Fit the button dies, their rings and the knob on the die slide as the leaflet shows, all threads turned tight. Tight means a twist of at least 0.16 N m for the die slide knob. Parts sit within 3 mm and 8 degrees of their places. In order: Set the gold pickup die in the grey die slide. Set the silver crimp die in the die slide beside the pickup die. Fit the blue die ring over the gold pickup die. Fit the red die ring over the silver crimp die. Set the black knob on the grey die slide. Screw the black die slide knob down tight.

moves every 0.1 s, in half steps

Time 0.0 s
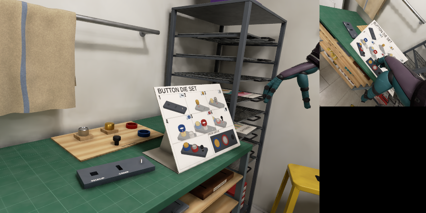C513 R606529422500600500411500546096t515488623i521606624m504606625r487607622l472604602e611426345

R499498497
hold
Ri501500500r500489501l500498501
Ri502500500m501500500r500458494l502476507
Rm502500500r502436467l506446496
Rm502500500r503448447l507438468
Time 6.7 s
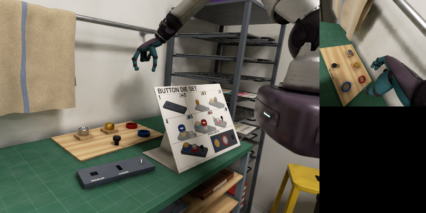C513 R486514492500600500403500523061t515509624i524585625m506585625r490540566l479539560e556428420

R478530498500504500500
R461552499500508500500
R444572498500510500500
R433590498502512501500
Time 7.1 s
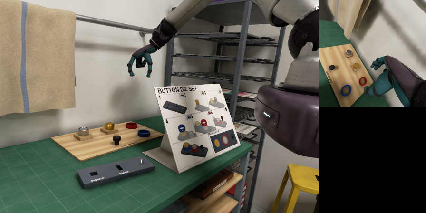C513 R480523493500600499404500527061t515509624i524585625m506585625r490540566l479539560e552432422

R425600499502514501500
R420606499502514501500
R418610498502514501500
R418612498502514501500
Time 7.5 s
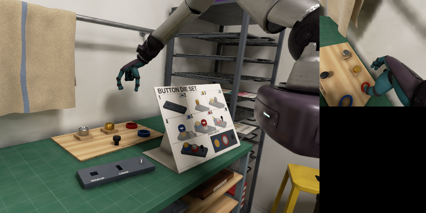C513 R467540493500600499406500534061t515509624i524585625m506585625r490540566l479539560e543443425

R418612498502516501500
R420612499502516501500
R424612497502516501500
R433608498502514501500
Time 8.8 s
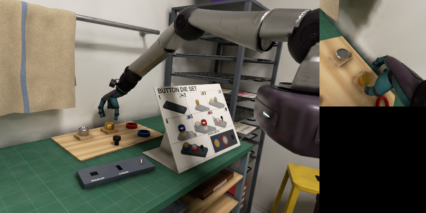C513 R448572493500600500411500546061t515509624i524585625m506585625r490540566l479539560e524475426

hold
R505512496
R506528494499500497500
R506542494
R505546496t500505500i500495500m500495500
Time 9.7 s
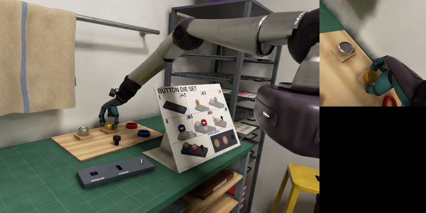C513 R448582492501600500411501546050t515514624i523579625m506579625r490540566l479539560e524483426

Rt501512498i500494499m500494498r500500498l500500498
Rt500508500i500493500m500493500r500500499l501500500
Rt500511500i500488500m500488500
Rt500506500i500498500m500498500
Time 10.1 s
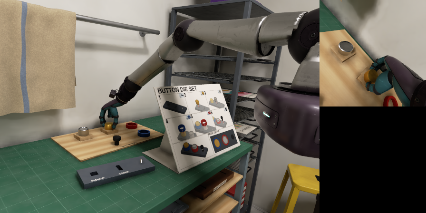C513 R448583492500600500411500546038t515520624i524573626m506573626r490540565l479539559e524483426

Rt501519495i499493498m500494497r500501498l500500498
Rt503532489i498488496m500489494r500500497
Rt503531489i498486496m500487495l501500497
R501498498t503533489i498482496m500483495r500500497l501501497
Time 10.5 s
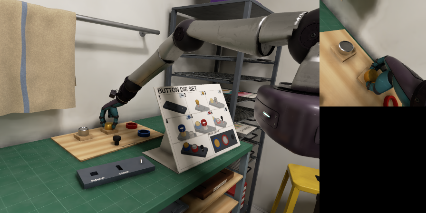C513 R448583492501600500411501546036t516523624i524573625m506574624r490540563l479539557e524483426

Rt503532489r500500497
Rl500500498
Rr500500497l500500498
hold
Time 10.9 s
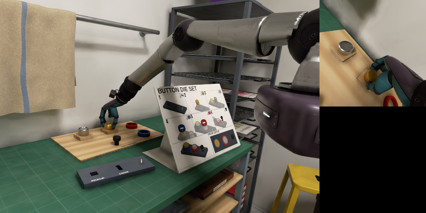C513 R448583492500600500411500546035t516522624i524572625m506573625r490540560l479540554e524483426

Rr500501497l500501498
hold
R501496498
R501482498r500501499l500501499
R502462497
R503436488
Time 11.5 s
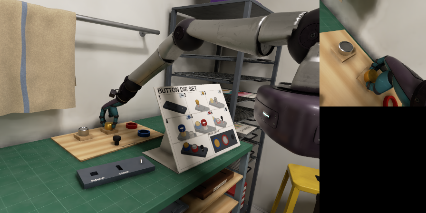C513 R448582492501600500411501546035t516522624i524573625m506573625r490542557l478541552e524482426

R504416472502504501500r499501499l500501499
R507414440500506500500
R510424407500508500500
R514444378500508500500
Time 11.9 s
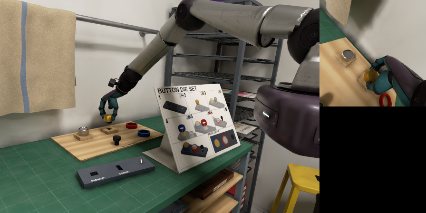C513 R449570485500600500413500549035t516522624i524573625m506573625r490542556l478542551e524465423

R516464363500508500500
R519480355500508500500
R517488354498508499500
R517494354498508499500
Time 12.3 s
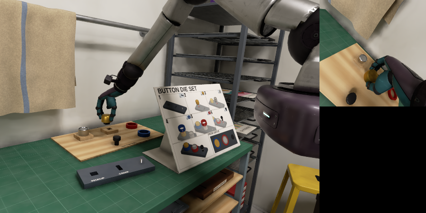C513 R451566464500600500415500553035t516522624i524573625m506573625r490542556l478542551e524449415

R515494353498508499500
R518496353500508500500
R518496353500508500500e481456433
R519498355500508500500e479462432
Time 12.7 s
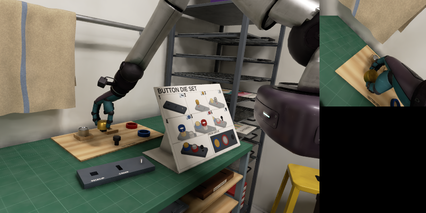C513 R453565441499600500417500556035t516522624i524573625m506573625r490542556l478542551e522440406

R519498355501508498500e477466428
R519500355501508498500e473472423
R517502354500508500500e471478420
R518514357498508499500e466490424
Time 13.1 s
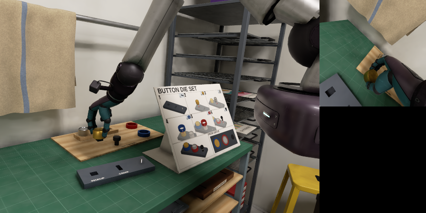C513 R456566419500600500420500560035t516522624i524573625m506573625r490542556l478542551e519435395

R516526363498508499500e461504430
R515544384e457526449
R514558407500506500500e455544467
R510560440e460550484
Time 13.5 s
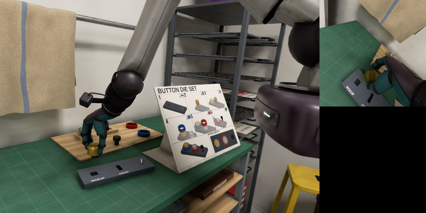C513 R458572399500600500422500563035t516522624i524573625m506573625r490542556l478542551e513437386

R507554467500504500500e468548498
R504534486
hold
R501504498
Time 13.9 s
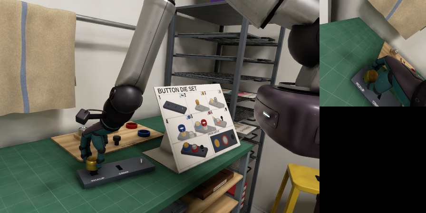C513 R459579395500600500424500564035t516522624i524572625m506573625r490542556l478542551e509443386

R503500499
hold
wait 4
R503496502
R502498504t504533488r500501500
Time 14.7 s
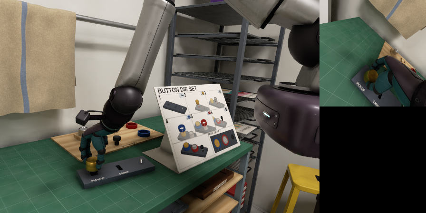C513 R459579395500600500424500564035t516522624i524572625m506573625r490542556l478542551e509444386

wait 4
R503496499
hold
hold
R503498499
R504500500
R506504499
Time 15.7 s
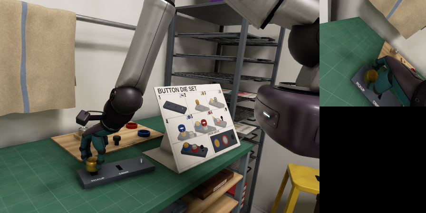C513 R459579395500600500424500564035t516522624i524573625m506573625r490543556l478542551e509444386

R504508500502500501500
R504510500
R503512499
R503512499
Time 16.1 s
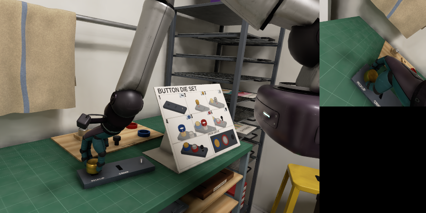C513 R459581395500600501423499564035t517522624i524573625m506573625r490543556l478542551e508446387

R503512499
R502512501
R502510501
R502508501
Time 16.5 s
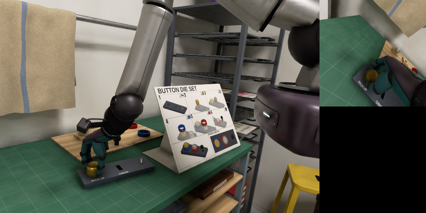C513 R459584395500600501423499564035t517523624i524573625m506573625r490543556l478542551e507448387

hold
Rt502532489m499483494
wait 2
Rt501517496i499491498m500491497
Rt501500500i501500500m501500500
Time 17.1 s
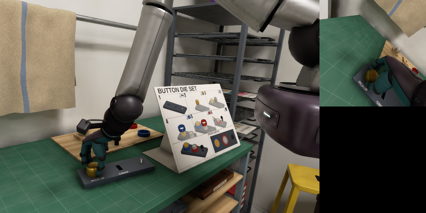C513 R459584395500600501423499564036t516522624i524573625m505573625r490543556l478542551e507448387

Rt500498500i500502500m501502500
Rt500496500i500504500m500504500
Rt500490500i499509500m500509500r500499502l500499501
Rt499490500m500509500r500500504l501497503
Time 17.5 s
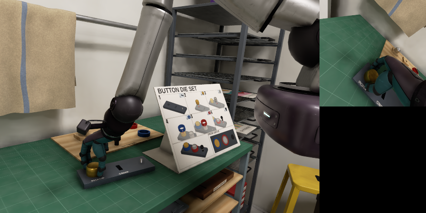C513 R459584395500600501424499564050t516515624i524580626m506580625r490542557l478542551e507448387

Rt499494500i500504500m500504500r500499505l501498506
Rt499499500r500499503l501499504
R503496499t499497500i500503500m500502500r500497504l500500502
R503480499r500498503l500500502
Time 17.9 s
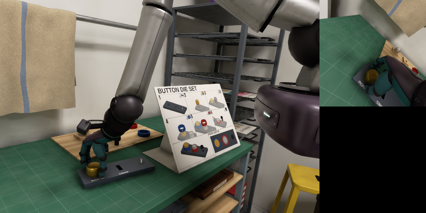C513 R459584395500600501424499564058t515510624i524583626m506583625r490540562l478540556e507448387

R502460501t500498500r500498503
R503438507r500500502
R502422515r500500502l500500502
R505418548
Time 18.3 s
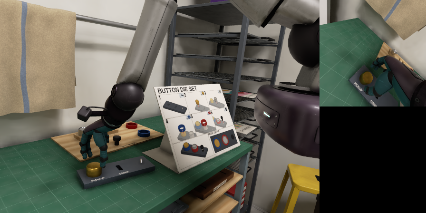C513 R459575396500600501423499564061t515509624i524585626m506585625r490540565l478540558e510442385

R505422581498498499500
R507440616l501500501
R507460637
R508478647500498500500
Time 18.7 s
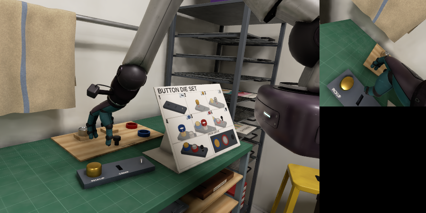C513 R459566413500600500423500564061t515509624i524585626m506585625r490540566l479540559e517434389

R508488652
R505496652500498500500
R498498653500498500500
R484498651
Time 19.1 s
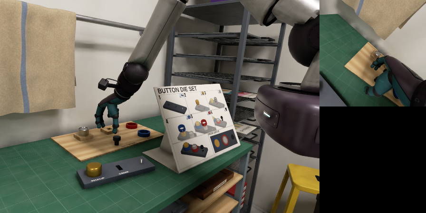C513 R459565437500600500422500563061t515509624i524585626m506585625r490540566l479540560e522436401

R470498647500498500500
R446498636
R423498621
R395500597502498501500
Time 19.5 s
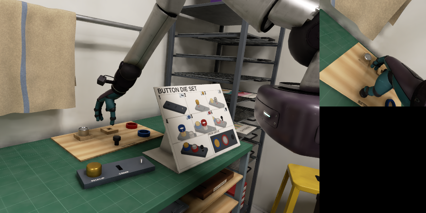C513 R450566459501600499422501562061t515509624i524585626m506585625r490540566l479540560e518445406

R377502574
R374510553502496501500e424628466
R382520536e441634474
R412530520e459618486
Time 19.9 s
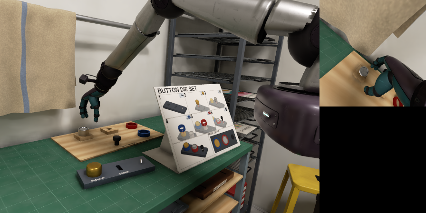C513 R431568468501600499421501561061t515509624i524585626m506585625r490540566l479540560e507464401

R442534508e477592495
R472526503e487560501
Re493534500
R497506501
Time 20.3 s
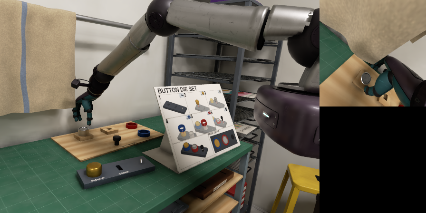C513 R426572469501600500421501561061t515509624i524585626m506585625r490540566l479540560e504475400

R501502498
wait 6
R502498497
hold
hold
hold
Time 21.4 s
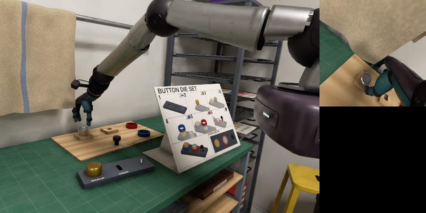C513 R426572469500600500421500561061t515509624i524585626m506585625r490540566l479540560e504475400

hold
R503512499
R503526499499500502500
R503540499
R503546499t500506500i500496500m500495500
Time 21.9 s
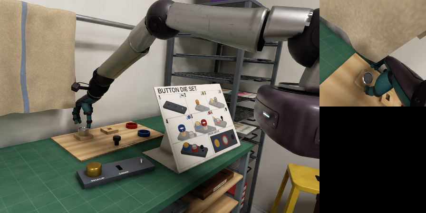C513 R426575469500600500421500561061t515509624i524585626m506585625r490540566l479540560e504478401

R504544498
R504538498i500496500m500495500
R503526499t500504500i500495500m500495500
Rt499500500i500499500m501500500
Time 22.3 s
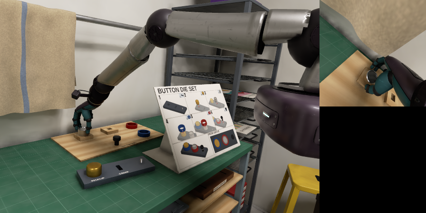C513 R426582468500600499421500561050t515515624i524580626m506579625r490540566l479540560e504483402

Rt500508499i500496499m500496499r500501499l500500499
Rt500503500i500495500m500495500r500501500l500499500
Rt500511500i500488500m500488500
Rt500498500i500489500m500490500r500500501
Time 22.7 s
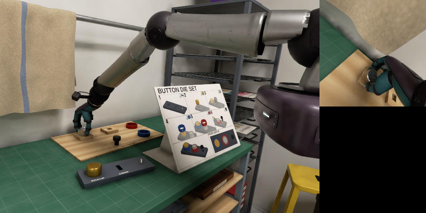C513 R426583469500600499421500561040t515519624i524574626m506574625r490540566l479539559e504484402

Rt501510498i500498499m500497498r500500499l500500499
Rt502525494i499494498m500493497r500500497l501500498
Rt503536489i498490497m499489495l501500497
Rt503533490i498488497r500500497l501501497
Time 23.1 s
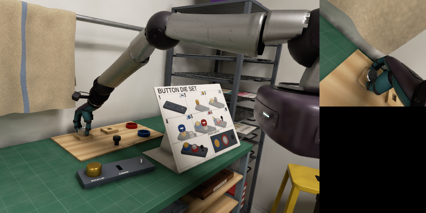C513 R426583469500600499421500561037t516522624i524573625m506574625r490540564l479539558e504484402

Rt503533489i498483496m499482494r500500497
Rm500482494l501500498
Rr500500497l500500498
Rl500500498
hold
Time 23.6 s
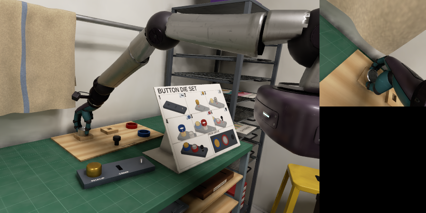C513 R426583469500600499421500561036t516522624i524573625m506573625r490540559l479540554e504484402

Rt502533489r500501497l500501498
R503494499
R503484499
R503468499r500501499l500501499
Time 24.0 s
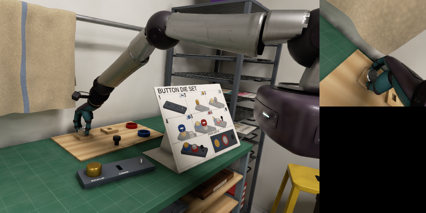C513 R426582469500600499421500561036t515522624i524572625m506573625r490541557l479541552e504484402

R501448498
R502434497
R502426497r499501499l500501499
R504424498
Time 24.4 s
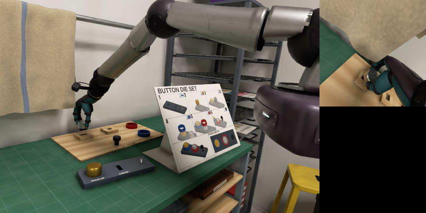C513 R426573468500600499421500561036t515522624i524572625m506573625r490542556l478542551e504476401

R503434499
R503446499
R503466499
hold
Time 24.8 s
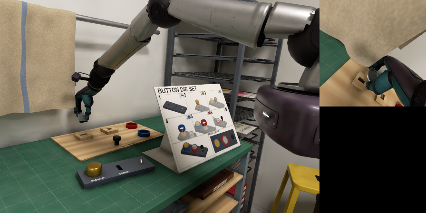C513 R426566469500600499421500561036t515522624i524572625m506573625r490542556l478542551e504470400

hold
hold
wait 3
R511496490500506500500
R521496482500514500500
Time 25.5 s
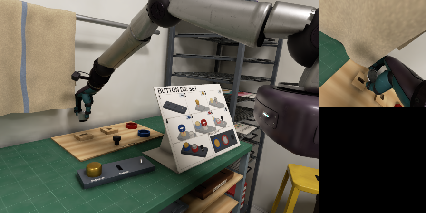C513 R426565469500600499421500561036t515522624i524572625m506573625r490542556l478542551e504469400

R534496469500524500500
R546496461500532500500
R556494453502540501500
R564496448501546498500
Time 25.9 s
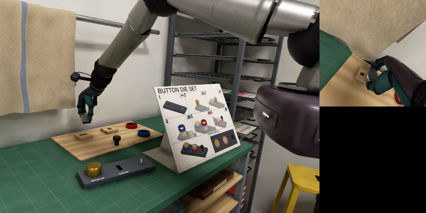C513 R432565463500600499431500572036t515522624i524572625m506573625r490542556l478542551e502463391

R566496445501550498500
R568496446501550498500
R568494446502550501500
R568494446502550501500e477526369
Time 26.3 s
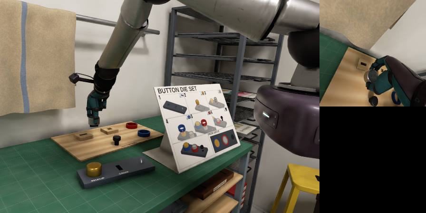C513 R442565455500600500453500588036t515522624i524572625m506573625r490542556l478542551e498461372

R567496443500550500500
R565496442501550498500
R564494441501550498500
R564496441501550498500
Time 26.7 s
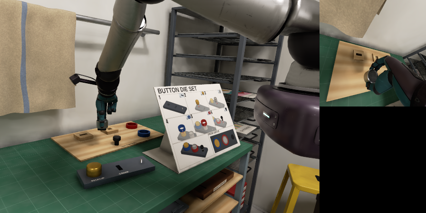C513 R452565446499600500478500597036t515522624i524572625m506573625r490542556l478542551e495466353

R564496441500550500500
R562496440500550500500
R562498440500550500500
R560498436501550498500
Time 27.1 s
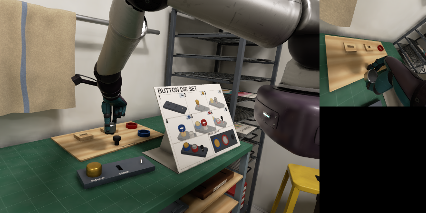C513 R461565436499600500504500600036t515522624i524572625m506573625r490542556l478542551e497472337

R558498435499550497500
R553498432499550497500
R548498429498550499500
R540500426500550500500
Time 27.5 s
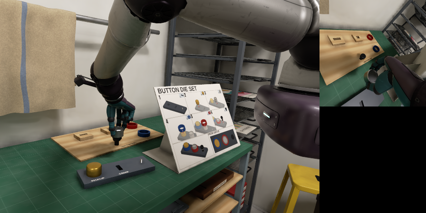C513 R470565426499600500531500595036t515522624i524572625m506573625r490542556l478542551e500478326

R532502423500550500500e521532449
R526510422500550500500e520538454
R520524427498550499500e514542466
R516538434498550499500e505542484
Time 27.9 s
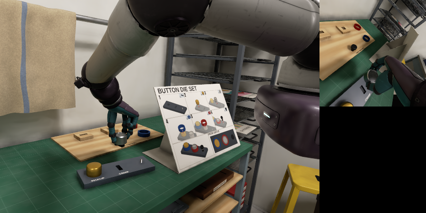C513 R474567414499600501556500583036t515522624i524572625m506573625r490542556l478542551e504483317

R512550451498546499500e499542502
R510556466498542499500t501534488m500483494r500501500e493540515
R507552481498532499500e490536520
R506542490498520499500e490528520
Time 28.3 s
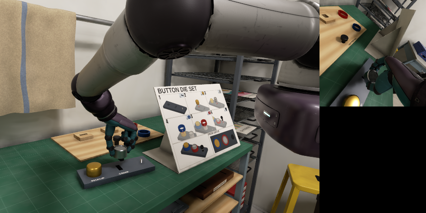C513 R475575407500600501573500568036t514522624i524572625m506573625r490543556l478542551e503489318

R505528496e495518511
R503512499500504500500e498510506
Re497502505
hold
